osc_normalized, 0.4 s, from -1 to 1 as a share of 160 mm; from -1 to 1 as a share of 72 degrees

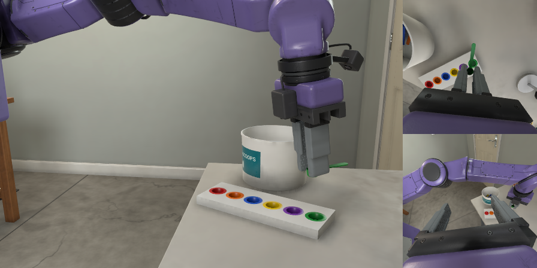R 376 -14 343, 40 84 -38, 91 -42 2, 94. L 661 18 91, 14 5 -99, 37 -93 0, 17. Camera 543 -497 262, -8 97 -24, 100 8 -1

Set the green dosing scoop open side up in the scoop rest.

[0.000, 0.000, 0.000, 0.000, 0.000, 0.000, -1.00, 0.004, -0.023, -0.024, -0.003, -0.003, 0.007, 0.69]
